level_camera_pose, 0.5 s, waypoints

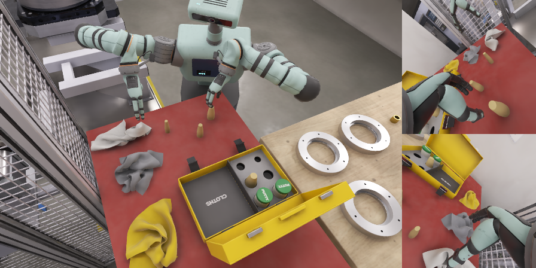R -193 609 561, 0 100 0, 17 0 -98, 81, tips 13 -10 103, 18 89 104, 3 90 105. L 70 667 655, 0 100 -1, 57 0 82, 44, tips 13 -11 105, 18 -67 106, 4 -68 106. Base. Camera 792, 2 81 59, 100 -3 0
R452652390500600500517500402081t500500500i500500500m500500500 L518667414500600499557500582044t500500500i500500500m500500500 B500500500

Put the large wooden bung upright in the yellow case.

L516674417500600500557500582044
